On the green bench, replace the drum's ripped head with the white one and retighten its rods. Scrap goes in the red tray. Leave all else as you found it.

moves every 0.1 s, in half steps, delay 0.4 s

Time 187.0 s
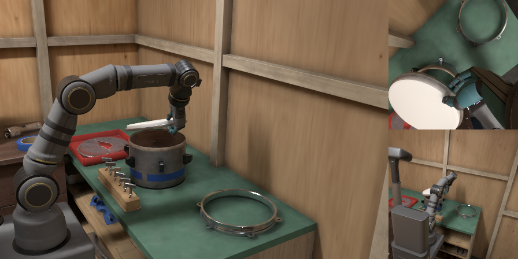C518 R483598557454550573527586457015t513522604i521549605m505550604e426559496

R512518481507500504500
R511524485510500507500
R508530488510500507500
R508532488510500507500
R508534488512500508500
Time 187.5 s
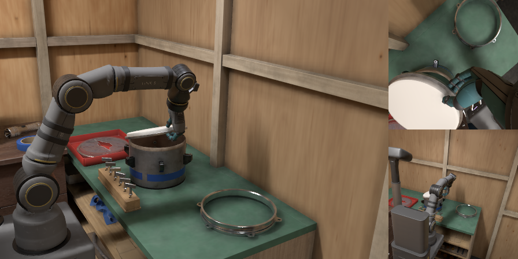C518 R483603554455555570530583454015t513523604i521550605m505550605e425559495

R507534490512500508500
R505532491510502507500
R504528493509502505500
R504526495509500505500
R504524495509500505500
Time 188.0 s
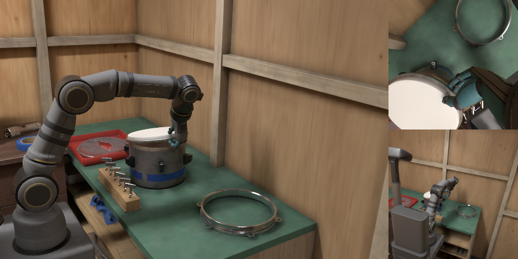C518 R485609552452547574525588460015t513523604i521550605m505551605e427560494

hold
hold
hold
hold
R501506498502500501500
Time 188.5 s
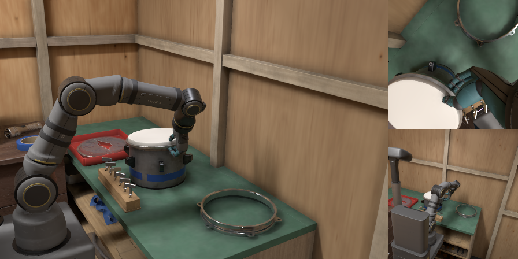C518 R485614551450539577521592467015t513523604i521550605m505551605e428560494

R501510498504500501500
R503512499505500504500
R503512499507500504500
R503514499507500504500i496484494m500490496
R501514498
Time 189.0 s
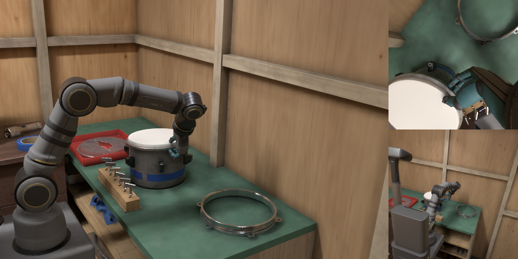C518 R485615551450538578520593468015t514523604i521550605m505551605e429560494

R501510498504500501500
hold
hold
hold
Rt503522492i499488495m500492496
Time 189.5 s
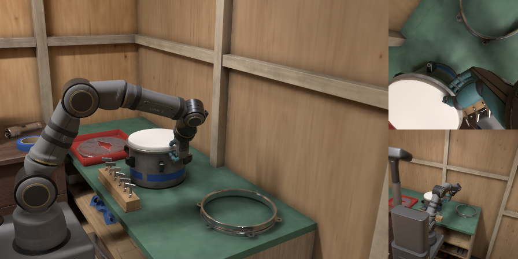C518 R485618551449533580518594472015t513523604i519551606m505552606e430561493

Rt501508498i500496499m500497499
Rt500499500i500501500m500501500
Rt500499500i499501500m500501500
Rt500499500i499502500m500502500
Rt500499500i500502500m500502500
Rt500496500i500507500m500506500
Rt500493500i501508500m500508500
Rt500496500
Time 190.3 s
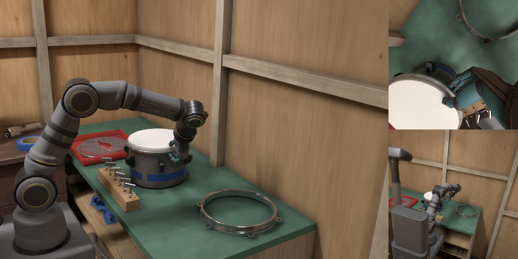C518 R485618551449533580518595473020t513520604i518553606m505554606e430561493

Rt500499500i501503499
R503498499t500502500
R507496490
R512492481t500501500
R517490472
R522488465498500499500t500503500i501498500m500496499
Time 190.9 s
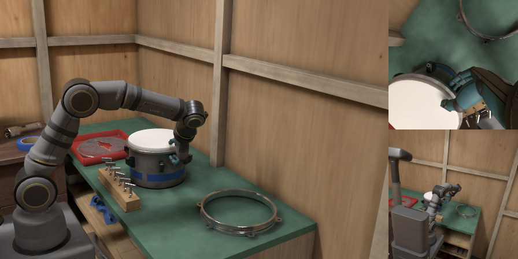C518 R485618551449533580518594473033t513516604i519561605m505562606e430561493

R534492454491502495500t500505500i500496500m500494499
R549496440480504489500i500496500m500494500
R570500420466506483500t500504500i500496500m500496500
R589504400456508480500t499500500i500501500m499500500
R605508389451508476500t500507499i500497500m500497499
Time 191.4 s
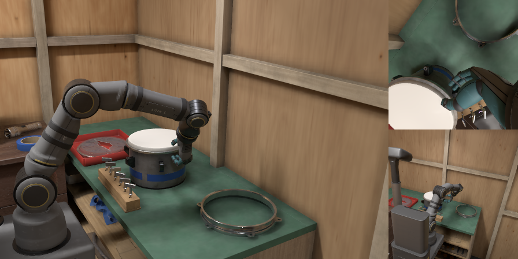C518 R489616546450534579519594472027t513519604i520560605m505559605e431561492

R611514383447508475500t500501500i500498500m500499500
R616520382448510473500t501506498i500497499m500497499
R616524382446510472500t501515495i499493498m500492497
R618530382446510472500t500501500i500499500m500499500
R617538384446510472500t500505499i500497500m500498500
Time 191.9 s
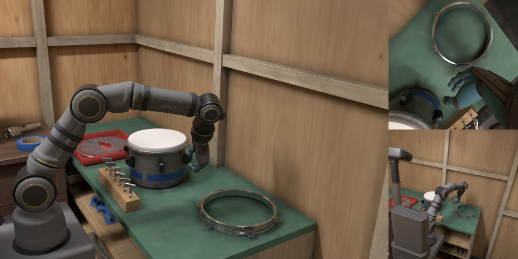C518 R506618526460561569529580446017t513525604i520556605m505554605e438566493

R616546388444510471500t499491503i501503501m500505502
R612554393442510471500
R600560404444508471500
R585564420448508473500
R557562447462506479500
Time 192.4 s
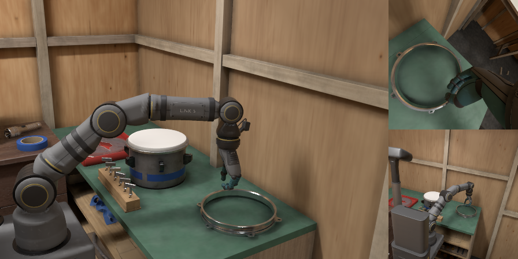C518 R530625502477587543536549420008t513531603i520552604m505551604e451578494

R535554471477504486500
R516538488
hold
hold
hold
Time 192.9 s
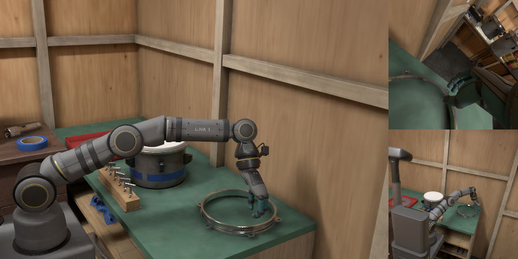C518 R546638487493599515536516408017t512525605i520555605m505554605e458591496

hold
R498512499
R498526499
R498536499
R498534499
R498524499
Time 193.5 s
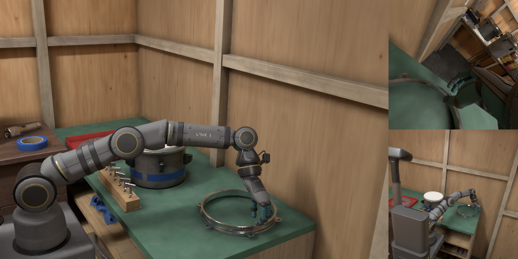C518 R546641486495599513536514408017t512525605i520555605m505554605e459592497

hold
hold
Rt500504500i500498500m500497500
Rt500506500i500496500m500495500
Rm500495500
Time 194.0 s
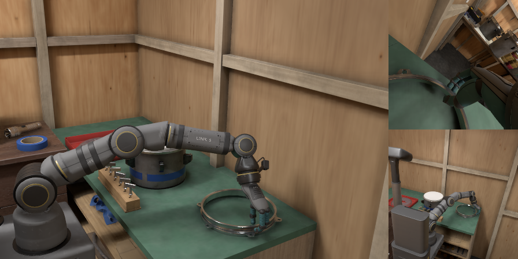C518 R546646486494599513536514408017t512525605i520555605m505554605e458592498

Rt500505500i500496500m500495500
Rt500505500i500496500m500495500
Rt500505500i500496500m500495500
Rt500505500i500496500m500495500
Rt500500499i500496500m500499499
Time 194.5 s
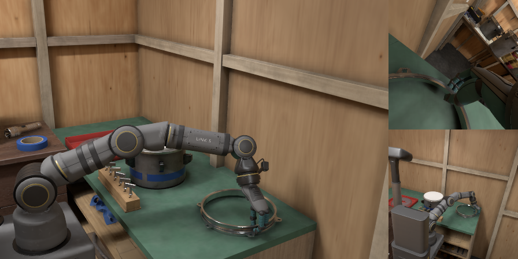C518 R546646486495599513536514408008t513530605i520551605m505549605e458592498

Rt500500499i500495500m500500499
Rt501510497i499498499m500495498
Rt502523491i497493496m499489495
Rt504534483i496487493m498484492
R500498500498500499500t505535480i496485492m498483490
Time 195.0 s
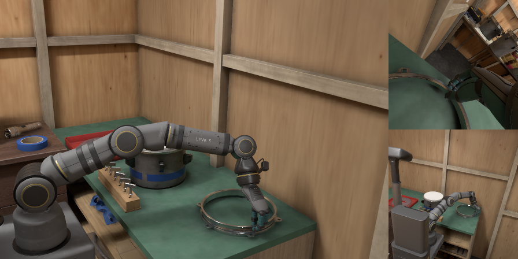C518 R546646486495599513536514408001t513532605i521546606m505546606e458592498

R499486502493500496500
R498472506485500493500
R496452511478500491500
R494438517470498488500i494487494
R491428522466500487500
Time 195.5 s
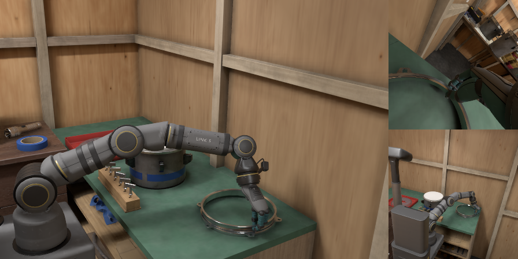C518 R546646486495599513536514408000t513535605i522544605m505544606e458591498

R489424528463500486500
R488424532463500486500e471484539
R487426534463500486500i492486493e473488538
R484430537463500484500e473488538
R483434541461500483500
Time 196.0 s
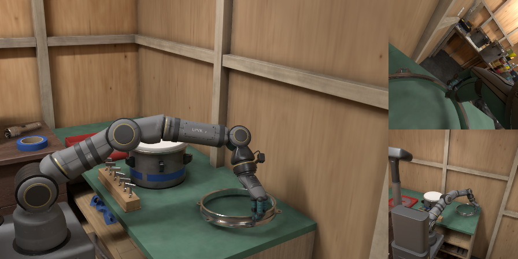C518 R545637488502600495537495407000t513535605i524544605m505544605e454588505

R481436544461500485500
R481438546461500485500
R480442548463500486500
R480444550463500486500
R478450554463500486500
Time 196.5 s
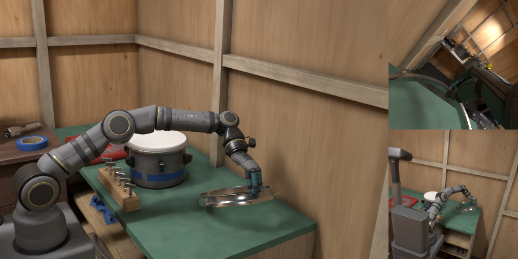C518 R543622494513594470535467412000t512535605i521544605m505544605e448586513

R478452554463500486500
R479450552464500486500
R481446546468500488500
R488446532478500491500
R493448517
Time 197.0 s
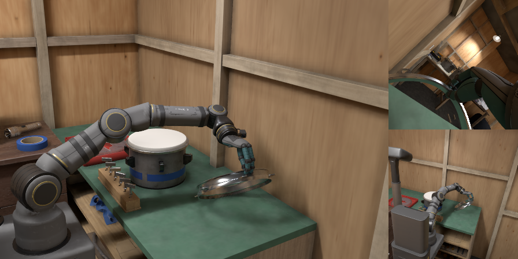C518 R539611504521581446530442424000t512535605i521544605m505544605e445589521

R498462506
hold
hold
hold
hold
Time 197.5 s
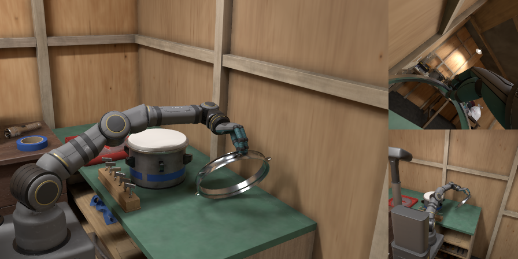C518 R536600511527569433526428436000t512534605i521544605m505544605e444592524

R492478499502498501500
R482458503500494500500
R470426507500490500500
R458406512500486500500
R449386515502482501500t506535479i495485492
